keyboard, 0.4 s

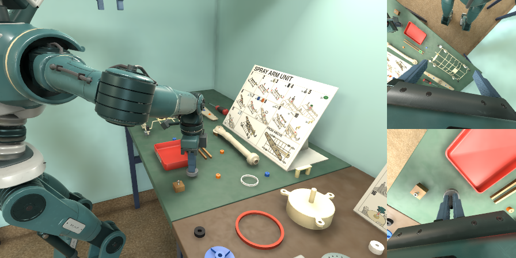R -4 432 656, 1 100 0, 15 0 99, 9. L -291 -27 965, -2 100 1, -76 -2 65, 110. Base. Camera 466, 0 42 91, 100 0 0

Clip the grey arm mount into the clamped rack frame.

R> r37 x9
